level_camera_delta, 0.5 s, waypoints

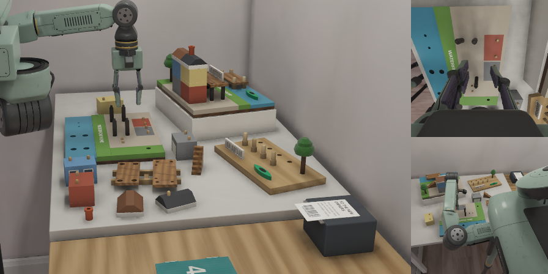R -216 534 1709, 0 100 0, 98 0 19, 46. Base. Camera 645, 1 36 93, 100 -2 0

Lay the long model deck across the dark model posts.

R573512315500508500529 B500500500
